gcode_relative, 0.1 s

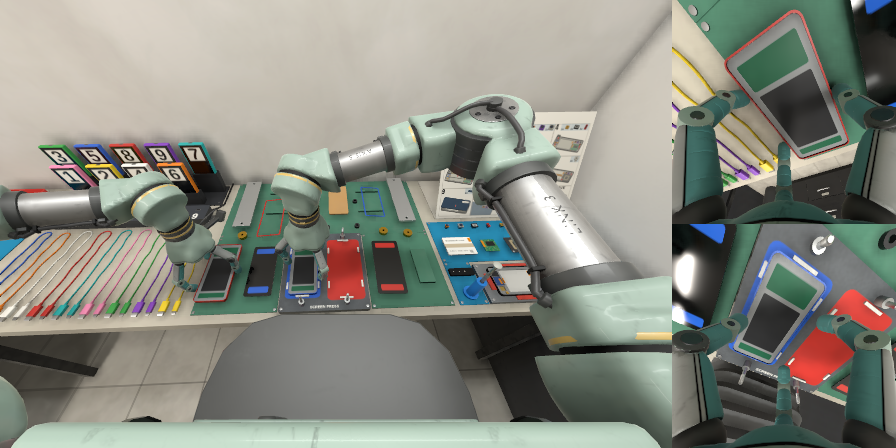R 405 64 51, 1 1 -100, 5 -100 -1, 85, tips 0 -53 147, 43 25 146, -43 25 147. L 395 317 18, -1 0 -100, 4 -100 0, 96, tips 0 66 147, 44 -25 147, -44 -25 147. Base. Head 0 48. Camera 104 2 517, 67 0 -75, 0 -100 0

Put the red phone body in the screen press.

T1 G91 G1 X0.0 Y0.0 Z0.0 A0.0 B0.0 C0.0 S88.0
T2 G91 G1 X0.0 Y0.0 Z0.0 A0.0 B0.0 C0.0 S77.3
T2 M100 (thumb) 0.0 -2.0 0.0
T2 M100 (middle) -1.7 -1.1 -0.3
